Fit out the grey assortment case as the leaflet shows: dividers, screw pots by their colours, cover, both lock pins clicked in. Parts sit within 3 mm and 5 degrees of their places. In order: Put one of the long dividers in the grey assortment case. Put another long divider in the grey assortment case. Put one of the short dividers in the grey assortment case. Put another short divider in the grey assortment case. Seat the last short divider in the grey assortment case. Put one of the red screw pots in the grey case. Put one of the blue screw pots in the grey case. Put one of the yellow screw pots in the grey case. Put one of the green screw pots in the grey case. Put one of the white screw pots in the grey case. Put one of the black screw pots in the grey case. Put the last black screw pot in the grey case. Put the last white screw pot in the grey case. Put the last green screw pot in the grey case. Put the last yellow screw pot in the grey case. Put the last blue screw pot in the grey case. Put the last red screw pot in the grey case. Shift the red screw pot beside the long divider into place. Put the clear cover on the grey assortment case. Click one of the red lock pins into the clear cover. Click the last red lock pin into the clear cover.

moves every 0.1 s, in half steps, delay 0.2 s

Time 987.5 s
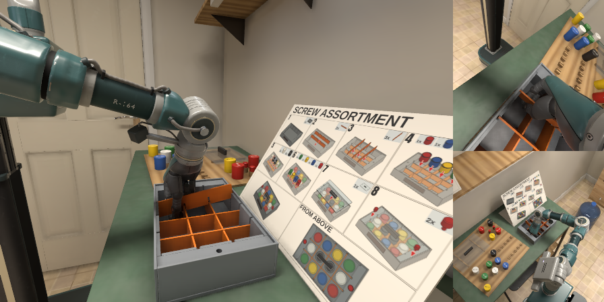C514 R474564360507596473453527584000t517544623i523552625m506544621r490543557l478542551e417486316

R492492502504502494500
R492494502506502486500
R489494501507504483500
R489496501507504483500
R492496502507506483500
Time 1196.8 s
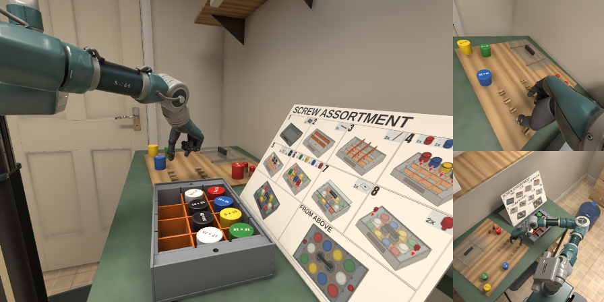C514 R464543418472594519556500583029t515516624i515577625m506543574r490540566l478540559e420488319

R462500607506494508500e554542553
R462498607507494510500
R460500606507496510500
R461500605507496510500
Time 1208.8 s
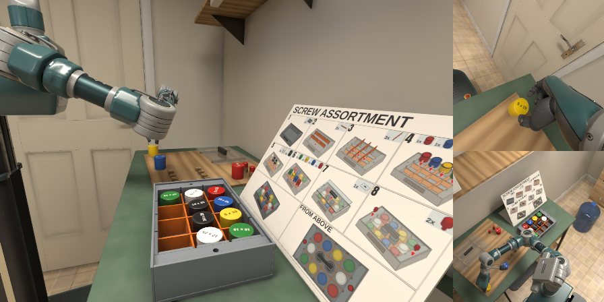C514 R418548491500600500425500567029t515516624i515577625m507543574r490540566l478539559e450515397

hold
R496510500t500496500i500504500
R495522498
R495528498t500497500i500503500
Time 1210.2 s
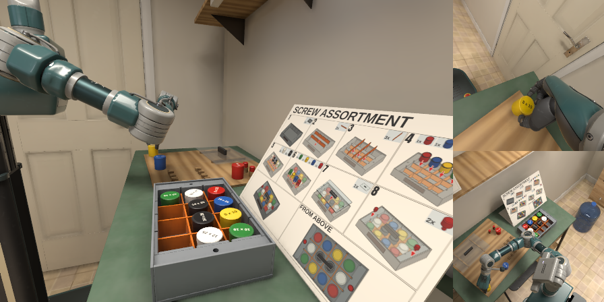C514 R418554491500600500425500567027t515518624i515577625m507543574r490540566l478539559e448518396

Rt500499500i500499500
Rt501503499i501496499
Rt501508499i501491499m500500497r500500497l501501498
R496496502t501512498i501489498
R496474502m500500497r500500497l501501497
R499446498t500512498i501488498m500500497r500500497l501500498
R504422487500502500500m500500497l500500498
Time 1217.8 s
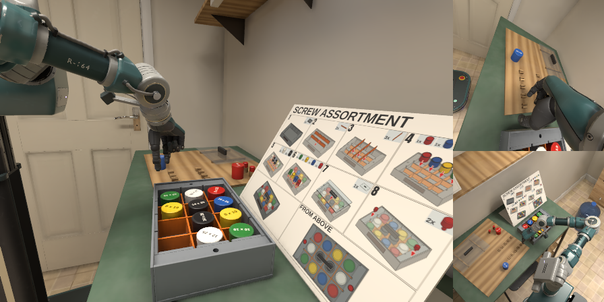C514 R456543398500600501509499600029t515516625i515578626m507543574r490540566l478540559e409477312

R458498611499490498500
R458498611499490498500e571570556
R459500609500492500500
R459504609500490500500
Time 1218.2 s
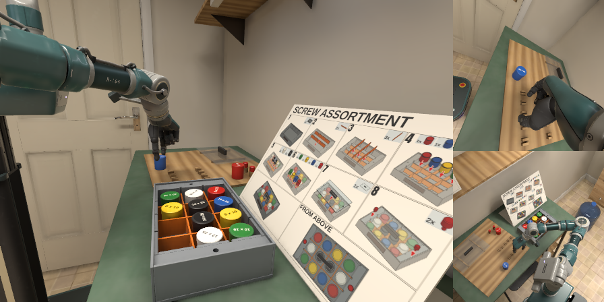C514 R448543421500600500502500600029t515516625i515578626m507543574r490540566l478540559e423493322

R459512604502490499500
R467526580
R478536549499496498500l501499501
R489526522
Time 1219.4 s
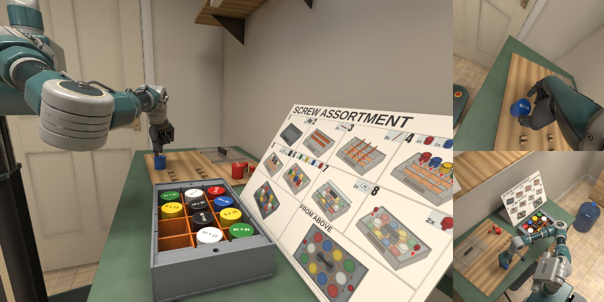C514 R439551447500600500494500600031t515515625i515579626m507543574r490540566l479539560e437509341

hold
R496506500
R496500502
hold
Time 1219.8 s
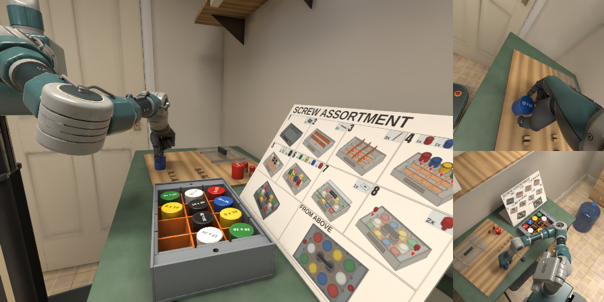C514 R439555447500600500494500600034t515513625i515580626m507543574r490540566l479539560e436510341

hold
hold
R498498501
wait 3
Rt500506500i500495500
hold
Ri500495500
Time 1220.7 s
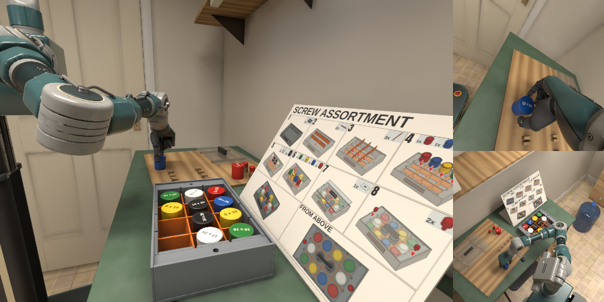C514 R439555447500600500494500600033t515514625i515580626m507543574r490540566l479539560e436510341

Rt500505500i500494500
Rt500505500i500494500
Rt500501500i500499500
Rt501504499i501495499m500500499l500500499
Rt500508498i501490498m500500497r500500498l500500498
Rt501512497i502487497r500500497l501500497
Rm500500497
R498484501t501513498i501488498m500500497r500500497l501500497
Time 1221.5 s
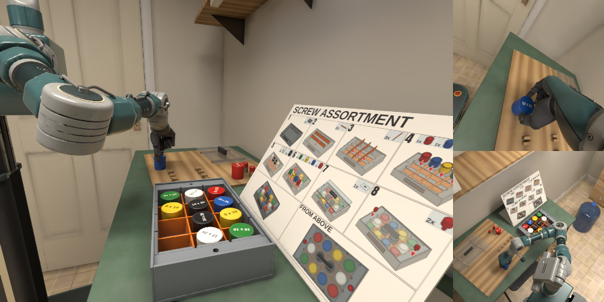C514 R439555447500600500494500600024t515519624i515573625m507544572r490540565l479539559e436510341

R498458501m500500497r500500497
R502432495m500500497l500500497
R506416481500502500500t501512498m500500497r500500497
R515424454500504500500
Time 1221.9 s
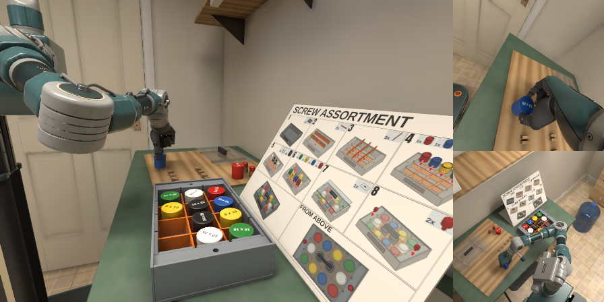C514 R439549447500600500494500600023t515520624i515573626m507544569r491540561l480539555e437508341

R524450423500506500500i502487497m500500497r499501497l500501498
R532478403501508502500
R532492396501508502500
R533498398500508500500m500501498r500501499l500501499
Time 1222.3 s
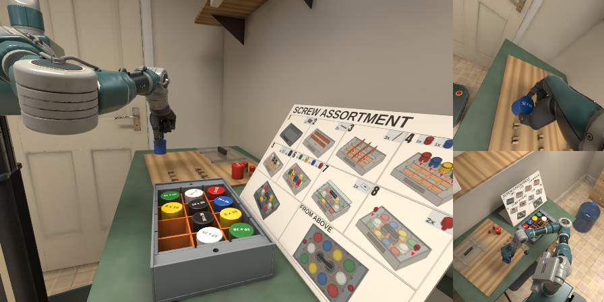C514 R444537435500600500497500600023t515520624i515573625m507544565r490540558l479539553e430497328

R533500398500508500500
R535500397500508500500
R535498397498508501500r500501499l500501499
R535498397498508501500
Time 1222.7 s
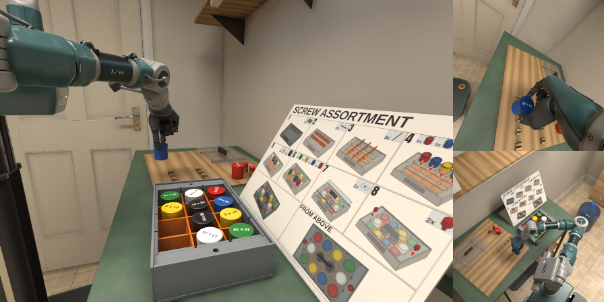C514 R451536413500600501503499600024t515520624i515573625m507545563r490541557l478541552e414482315

R535498397500508500500
R532500396500508500500e449458483
R532500396498510501500
R535498397498510501500
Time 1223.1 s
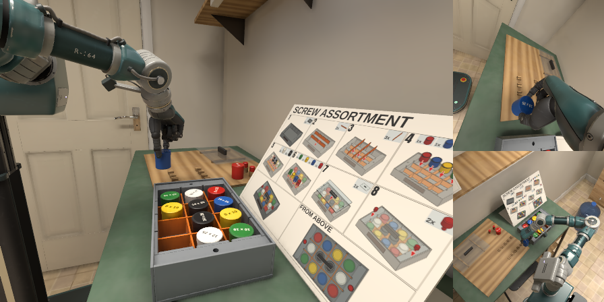C514 R459536391500600501509499600024t515520624i515573625m507545563r490542556l478541551e402470310

R535498397500508500500
R535498397500508500500
R534498395500508500500
R534500395498508501500
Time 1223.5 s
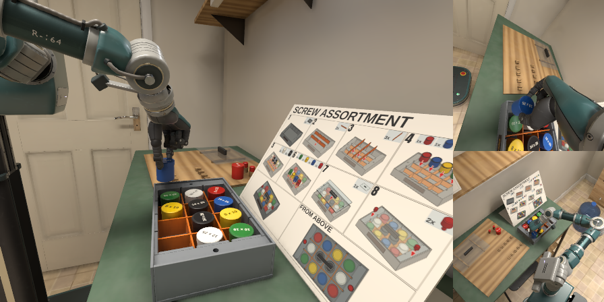C514 R467537369500600501515499599024t515520624i515573625m507545563r490542556l478541551e396466308

R533502398498508501500
R531506410499506498500
R523512430499506498500
R514512457
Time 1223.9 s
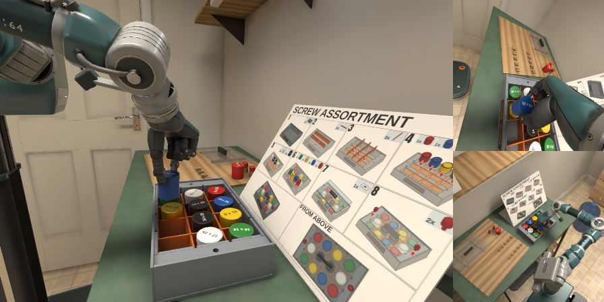C514 R475537347499600501521500598024t515520624i515573625m507545563r490542556l478541551e396467308

hold
R499500498
hold
hold
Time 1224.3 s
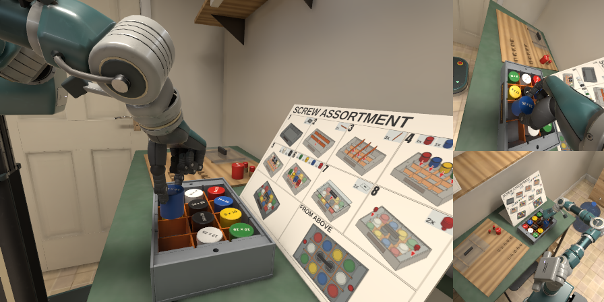C514 R478539340500600501523499597024t515520624i515573625m507545563r490542556l478541551e397468308

R496510502
R497524504
R497540504
R496550502
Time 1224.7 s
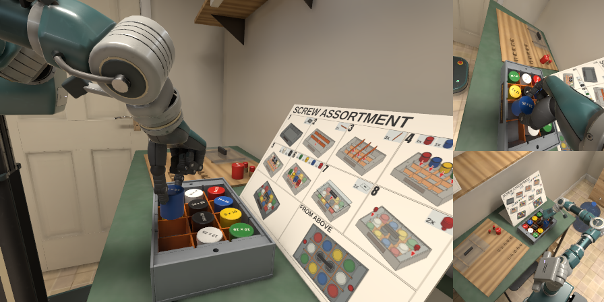C514 R478541340500600500523500597024t515520624i515573625m507545563r490542556l478541551e398468308

R496550502
R498542501
R498530501
R496520502
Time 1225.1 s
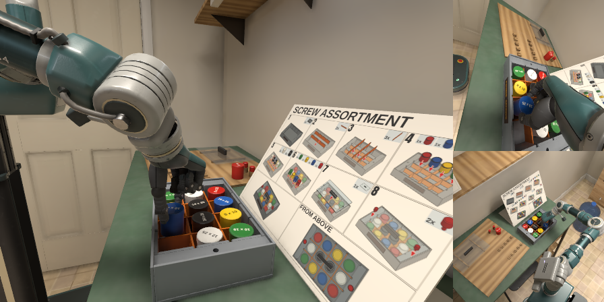C514 R478551340500600500523500597024t515520624i515573625m507545563r490542556l478541551e400471309

hold
R496502502
hold
hold
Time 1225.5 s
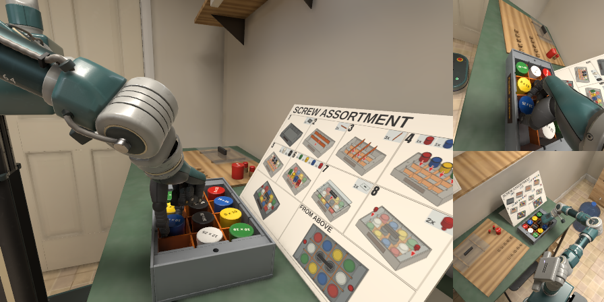C514 R478555340500600500523500597024t515520624i515573625m507545563r490542556l478541551e401472309

Rt501509499i501491499r500501500
Rt500503500i500497500
Rt500499500i500501500r500499500
Rt500499500i500501500r500499500
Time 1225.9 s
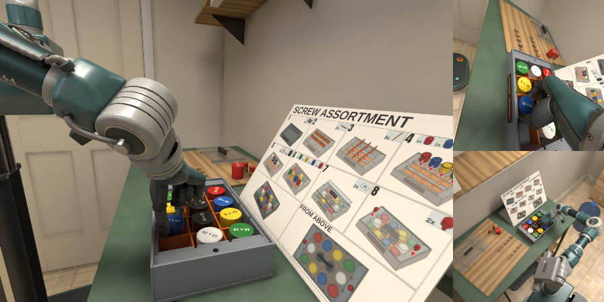C514 R478555340500600500523500597024t515520624i515573625m507545563r490542556l478541551e401472309

Rt500499500i500502500
Rt500498500i500503500
hold
Ri500504500
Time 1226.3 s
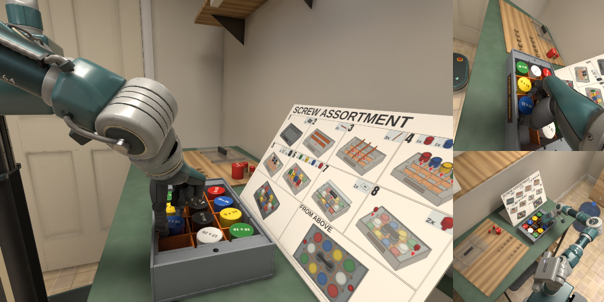C514 R478555340500600500523500597027t515517625i515574625m507545563r490542556l478541551e401472309

Rm500500502r500500501l500499501
Ri500501500m500499504r500500503l500499503
R498494501m500500506r500499503
R499474503m500499505
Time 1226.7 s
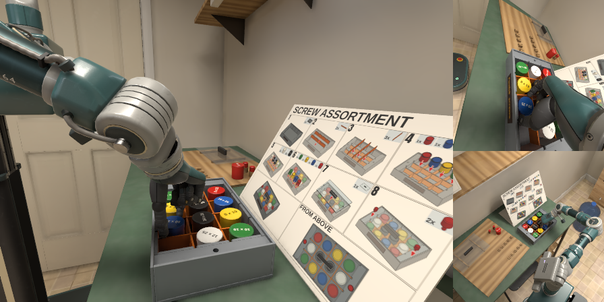C514 R478555340500600500523500597030t515516625i515578625m507545564r490542557l478541551e401472309

R501450511500502500500m500500505r500500502l500500502
R512444541500512500500m500499504r500500502
R525454575500522500500m500500504r499501504l501498503
R534474597500528500500l501498503
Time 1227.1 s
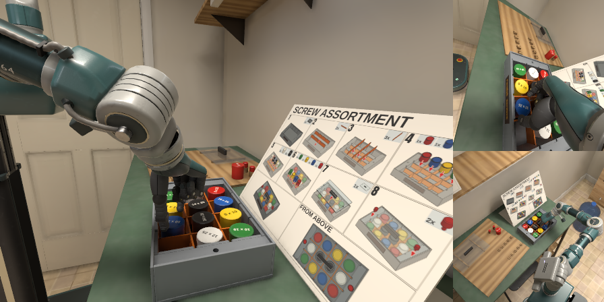C514 R478548341500600500524500597030t515516625i515578625m507544571r490541560l478540554e399470309

R537490604499530498500r500501503l501499503
R538498606499530498500r500500502
R537498607499530498500l500500502
R537498607499530498500r500499501
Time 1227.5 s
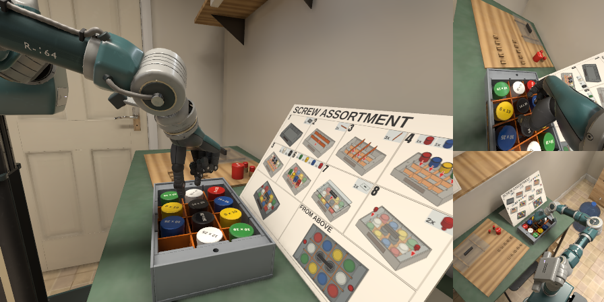C514 R485544361500600500543500590030t515516625i515578625m507543574r490542564l479539558e405473310

R537498607499530498500r500499501l500500501
R537500604499532498500
R537498604499532498500r500499501
R538498606499532498500
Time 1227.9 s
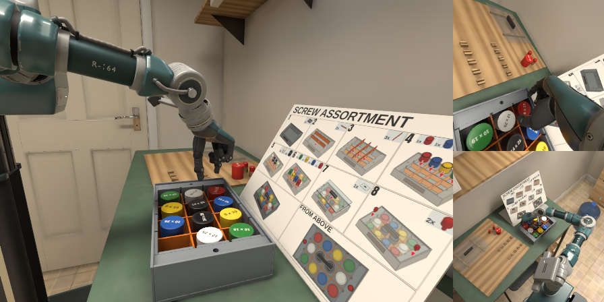C514 R493544383500600500560500580030t515516625i515578625m507544574r490541565l478539559e416484316

R537498607499530498500
R537498604499530498500
R537498604499530498500e569544577
R537504604499532498500e566540585
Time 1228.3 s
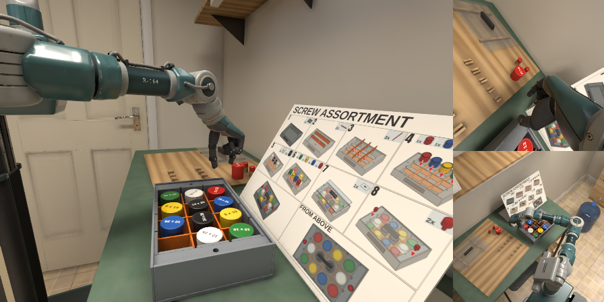C514 R501544404499600500576500565030t515516625i515578625m507544574r490540566l478539559e430496328

R533510600499530498500e558536587
R523524576499522498500
R515532546499514498500
R505526518
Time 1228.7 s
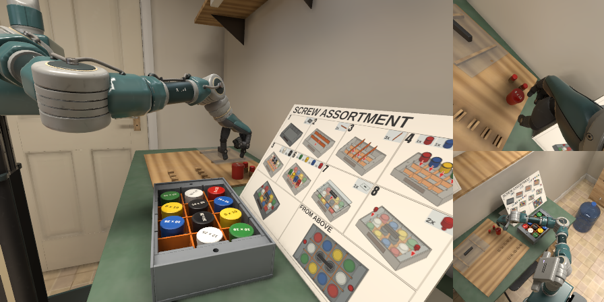C514 R509545425499600501588501547030t515516625i515578625m507544574r490540566l478539559e442503345

R498510505
hold
hold
R497508504t500498500i500502500
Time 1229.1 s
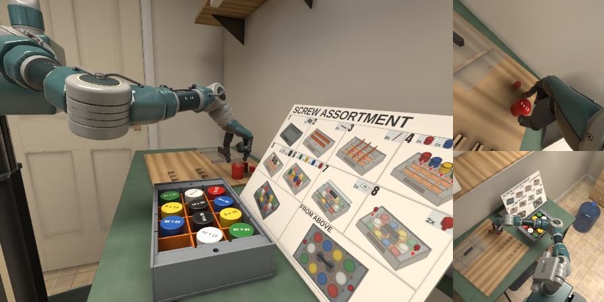C514 R510549429499600500590500544030t515516625i515578625m507544574r490540566l478539559e442505348

R498518505
R496524506
R496522502
R496512502
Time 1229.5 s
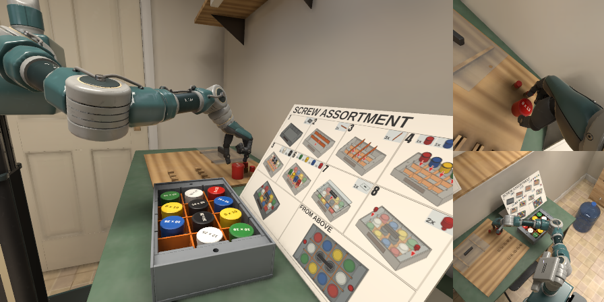C514 R510552429499600500590500544032t515514625i515579625m507544574r490540566l478539559e442507348

hold
hold
hold
Rt500506500i500495500
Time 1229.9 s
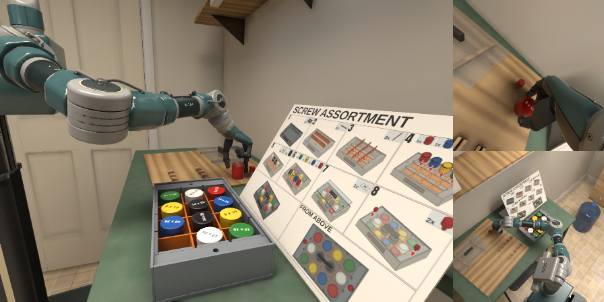C514 R510554430499600500590500544033t515514625i515580625m507544574r490540566l478539559e442507349

hold
Ri500495500
Rt500505500i500495500
Rt500504500i500495500
Rt500505500i500499500
Rt500506499i500494499r500500499
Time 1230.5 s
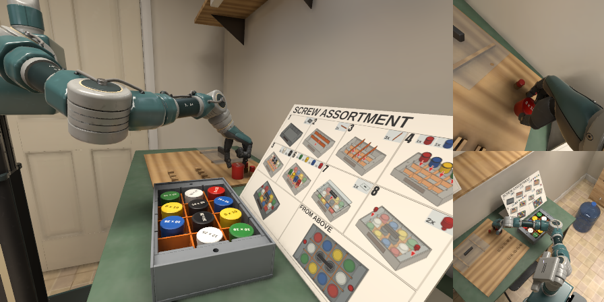C514 R510554430499600500590500544023t515521625i515573626m507544574r490540566l478539559e442507349

Rt501513497i502487497m500500497r500500497l501501498
Rt501519495i502480495
Ri502480495m500500497r500500497l501501497
R498484501t501520495i502479495m500500497r500500497
R498458501m500500497l500500498
R495430491500504500500t502521494i503478494m500500497r500500497l500500498
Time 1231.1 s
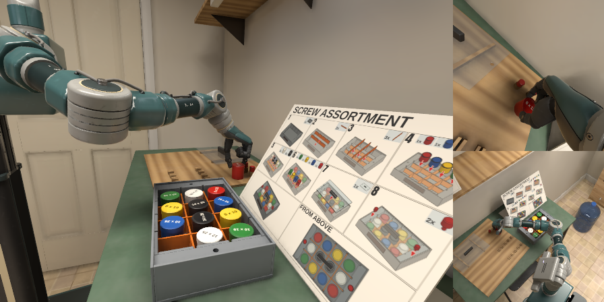C514 R510554430499600500590500544020t515523624i515572625m507544571r490540563l479540557e442507348

R488414472500508500500m500500497l500500498
R481426445500514500500m500500497r500501497l500501498
R473454415500522500500m500500497r500501497l500501498
R467482396500528500500m500500497l500501498
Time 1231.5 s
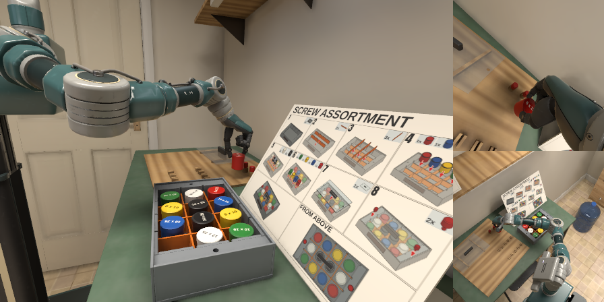C514 R509540426500600501591500540020t515523624i514571625m507544567r490540560l479540554e441501344

R466492389500530500500
R467496391498530501500t501521494m500501498r500501499l500501498
R468498393498530501500
R465500392498530501500
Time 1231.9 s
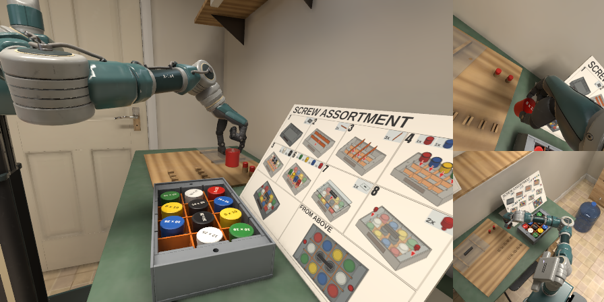C514 R503537404500600501598500522020t515523624i514571625m507544564r490541557l478541552e430495328

R464498390500530500500r499501499
R466496389500530500500
R467498391498528501500
R467498391498530501500
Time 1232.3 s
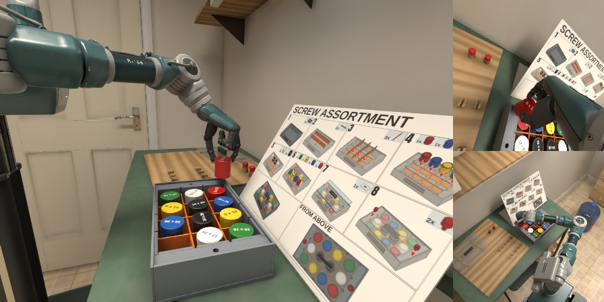C514 R497537382500600501600500501020t515523624i514571625m507545563r490542556l478542551e416483316

R465498392498530501500e431444470
R465498392500530500500e429446475
R467498391500530500500
R466498389498530501500
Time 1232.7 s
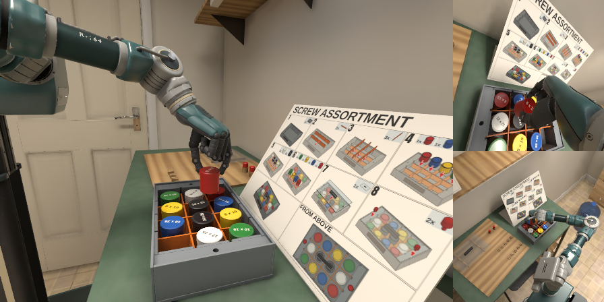C514 R491537359500600500598500480020t515523624i514571625m507545563r489542556l478542551e402471309

R467500391498530501500
R469504404500526500500
R475510425500520500500
R484512454498512501500
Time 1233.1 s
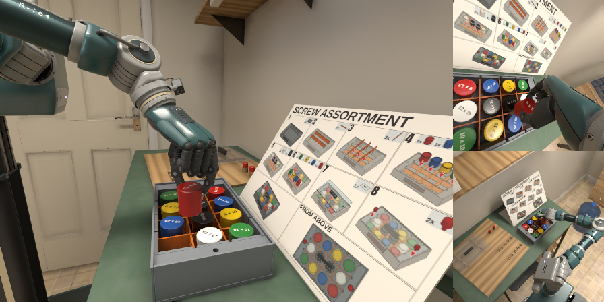C514 R485537336500600501591501460020t515523624i514571625m507545563r489542556l478542551e390461308

R493508481498506501500
hold
hold
hold
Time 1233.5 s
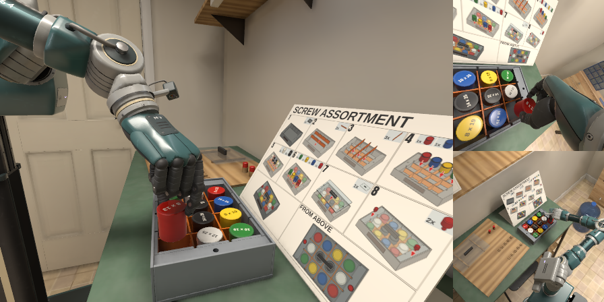C514 R482540327499600501588501453020t515523624i514571625m507545563r489542556l478542551e388460308

hold
R502508508497500499500
R504520512494500501500
R501538511
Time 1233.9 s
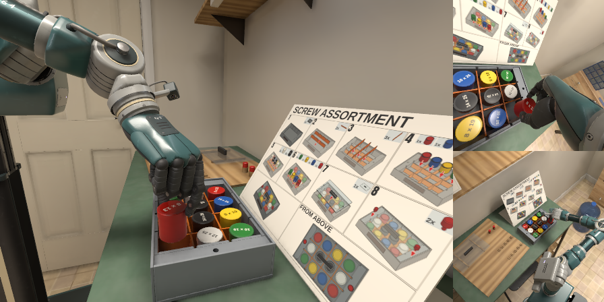C514 R483540328499600500588500453020t515523624i514571625m507545563r489542556l478542551e389460308

R498548505
R496550502
R498542501
R498530501
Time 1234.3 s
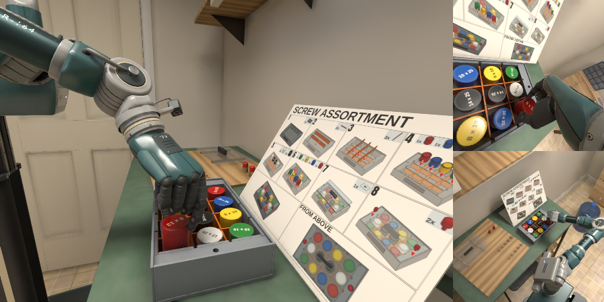C514 R483549329498600498588500453020t515523624i514571625m507545563r489542556l478542551e394463308

R497522504
R496510502
hold
hold
